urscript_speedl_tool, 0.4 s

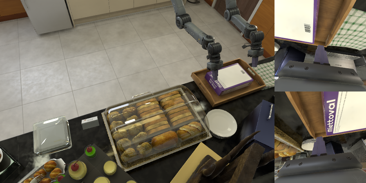R 567 1029 849, 20 85 -49, 93 -1 37, 0. L 890 1027 976, 20 85 -49, 93 -1 37, 0. Base. Camera 1175, 2 82 58, 100 -2 0

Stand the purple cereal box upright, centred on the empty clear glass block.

speedl(in_tool([0.037, -0.001, 0.062, 0.00, 0.00, 0.00]), a=5) # right
rq_move(255) # right
speedl(in_tool([0.038, 0.000, 0.060, 0.00, 0.00, 0.00]), a=5) # left
rq_move(254) # left
set_base([0.000, 0.000, 0.000])
